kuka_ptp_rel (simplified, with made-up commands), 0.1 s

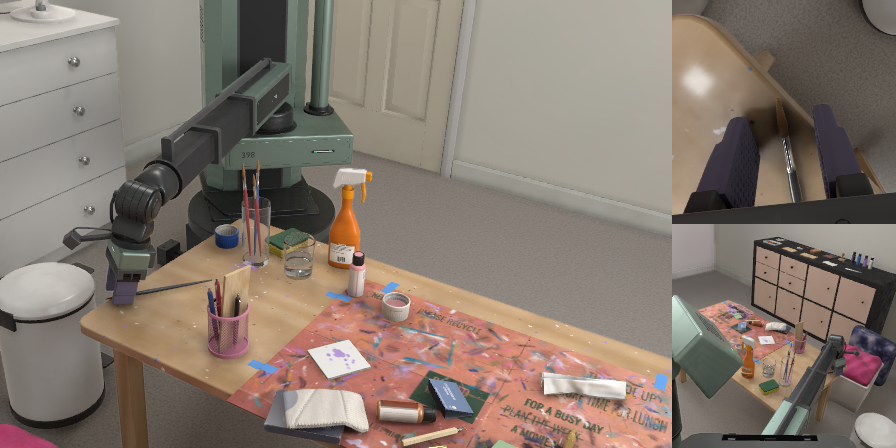R joints 28 182 171 -11 -81 -130, 721 -403 448, 5 -24 -97, -98 -21 0, 40. Torso joints 156. Base. Camera 1941 -367 1225, -85 26 -46, 26 96 6

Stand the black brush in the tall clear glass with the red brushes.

GRIP(0.0)
